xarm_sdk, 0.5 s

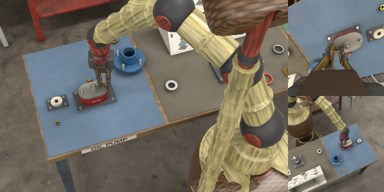R 558 329 84, 0 0 -100, 36 93 0, 14. Camera -410 563 1517, 50 -21 -84, -37 -93 1
arm.set_servo_cartesian([558.1, 328.5, 84.5, 179.9, 0.2, 158.7])
arm.set_gripper_position(88)

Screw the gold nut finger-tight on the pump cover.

arm.set_servo_cartesian([558.1, 328.5, 84.7, 179.8, -0.2, 95.1])
arm.set_gripper_position(55)
